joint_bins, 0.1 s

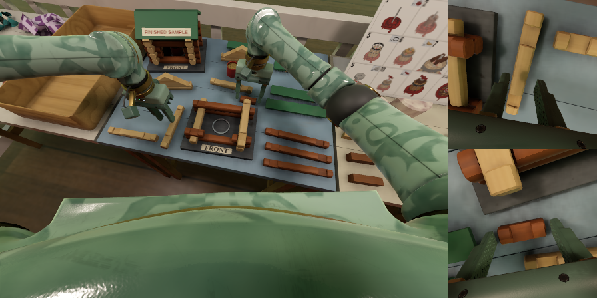R joints 66 13 -56 67 111 -134 -72, 532 -103 867, -20 5 -98, 26 96 -1, 72. L joints 98 48 -106 115 112 -82 74, 424 178 904, -4 -13 -99, 27 95 -14, 33. Torso joints 314. Base. Camera 134 -2 1324, 39 -1 -92, -3 -100 0

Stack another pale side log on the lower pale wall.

127 128 128 129 127 129 127 167 128 128 128 128 128 128 128 76 128 128 128 128
